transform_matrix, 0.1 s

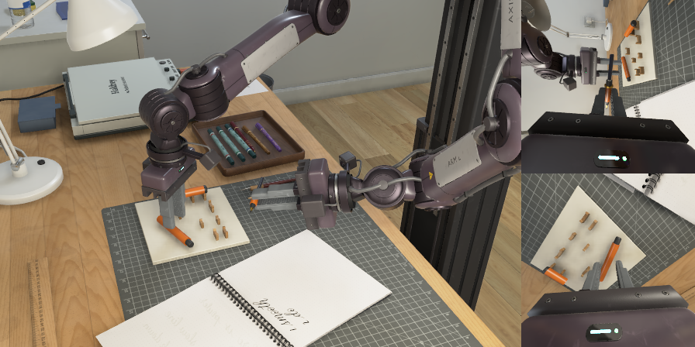R 433 -77 804, 0 0 -100, 66 75 0, 28. L 298 16 872, 84 -49 -23, -20 11 -97, 10. Base. Camera 562 778 1432, -28 -80 -53, -95 33 0
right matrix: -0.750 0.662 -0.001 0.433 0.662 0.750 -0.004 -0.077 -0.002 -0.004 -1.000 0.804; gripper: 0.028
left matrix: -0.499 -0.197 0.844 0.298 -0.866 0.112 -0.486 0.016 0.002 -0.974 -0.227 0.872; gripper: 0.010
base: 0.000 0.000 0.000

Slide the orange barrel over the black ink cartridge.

right matrix: -0.948 0.318 0.001 0.434 0.318 0.948 0.004 -0.080 0.000 0.004 -1.000 0.806
left matrix: -0.499 -0.198 0.844 0.299 -0.867 0.113 -0.486 0.016 0.001 -0.974 -0.227 0.872; gripper: 0.000
